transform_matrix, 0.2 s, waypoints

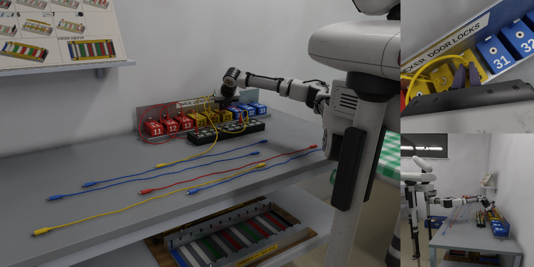R 978 -132 81, 60 -22 -77, -35 -94 0, 11. Base. Camera -209 723 511, 79 -49 -36, -52 -85 0
matrix: 0.718 -0.351 0.601 0.978 -0.271 -0.936 -0.223 -0.132 0.641 -0.003 -0.768 0.081; gripper: 0.011
base: 0.000 0.000 0.000

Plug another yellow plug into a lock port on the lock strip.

matrix: 0.713 -0.351 0.608 0.978 -0.273 -0.936 -0.221 -0.133 0.646 -0.008 -0.763 0.083; gripper: 0.024
